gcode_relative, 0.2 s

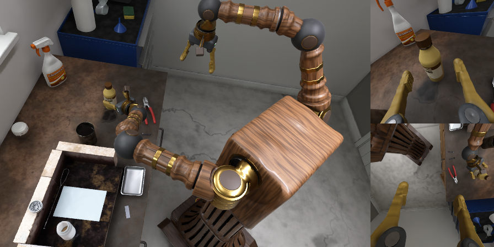R 428 18 1361, 0 0 -100, 92 40 0, 100. L 710 208 1009, 91 0 -42, 0 -100 0, 91. Camera -33 591 1992, 36 -46 -81, -65 -75 14

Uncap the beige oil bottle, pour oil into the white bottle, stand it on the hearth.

T2 G91 G1 X23.6 Y1.5 Z-10.7 A0.2 B0.3 C0.0 S82.0
